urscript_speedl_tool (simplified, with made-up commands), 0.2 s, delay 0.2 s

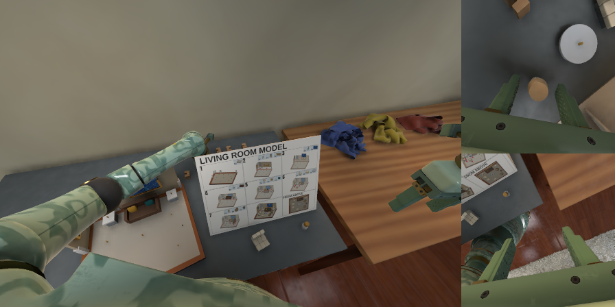R 386 328 145, 1 100 -1, 100 -1 0, 70. L -90 606 451, 19 96 23, 78 0 -63, 53. Base. Head 12 49. Camera 649, 0 75 66, 100 0 0

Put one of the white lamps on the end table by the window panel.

right: speedl(in_tool([0.000, 0.000, 0.000, 0.00, 0.00, 0.00]), a=5)
right: rq_move(93)
left: speedl(in_tool([-0.003, 0.003, 0.002, 0.00, 0.00, 0.00]), a=5)
left: rq_move(210)
set_base([0.000, 0.000, 0.00])
set_head([0.00, 0.00])
